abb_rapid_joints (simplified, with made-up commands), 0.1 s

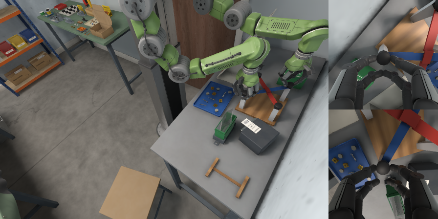R joints -31 3 18 92 119 149 165, 423 9 134, 0 0 -100, 97 -25 0, 27, tips 18 -22 147, 18 22 147, -18 15 145, -18 -16 145. L joints -1 2 61 32 141 117 -172, 559 194 133, 0 0 -100, -69 -72 0, 26, tips 18 21 146, 18 -21 146, -18 -6 141, -18 6 141. Torso joints 823. Base. Camera 601 -597 817, -51 36 -78, 74 65 -18
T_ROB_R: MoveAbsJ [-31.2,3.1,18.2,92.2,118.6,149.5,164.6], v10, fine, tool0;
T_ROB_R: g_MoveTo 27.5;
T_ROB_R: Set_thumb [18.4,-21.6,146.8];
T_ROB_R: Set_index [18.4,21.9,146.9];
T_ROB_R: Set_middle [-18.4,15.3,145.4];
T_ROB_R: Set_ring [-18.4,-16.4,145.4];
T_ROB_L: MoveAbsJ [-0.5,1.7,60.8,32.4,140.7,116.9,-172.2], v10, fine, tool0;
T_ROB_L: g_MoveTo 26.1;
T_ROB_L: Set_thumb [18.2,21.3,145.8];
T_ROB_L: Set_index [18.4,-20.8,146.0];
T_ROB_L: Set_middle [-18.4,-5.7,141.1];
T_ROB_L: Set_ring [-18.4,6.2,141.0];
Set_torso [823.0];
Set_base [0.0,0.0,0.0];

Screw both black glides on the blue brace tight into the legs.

T_ROB_R: MoveAbsJ [-31.2,2.9,18.6,92.3,118.1,150.0,164.1], v20, fine, tool0;
T_ROB_R: g_MoveTo 28.9;
T_ROB_R: Set_thumb [18.4,-22.5,146.8];
T_ROB_R: Set_index [18.4,23.0,147.0];
T_ROB_R: Set_middle [-18.4,14.3,145.2];
T_ROB_R: Set_ring [-18.4,-15.5,145.2];
T_ROB_L: MoveAbsJ [-0.4,1.6,61.2,32.4,140.5,117.2,-172.6], v20, fine, tool0;
T_ROB_L: g_MoveTo 26.5;
T_ROB_L: Set_thumb [18.2,22.4,145.8];
T_ROB_L: Set_index [18.4,-21.8,146.0];
T_ROB_L: Set_middle [-18.4,-6.7,141.1];
T_ROB_L: Set_ring [-18.4,7.2,141.0];
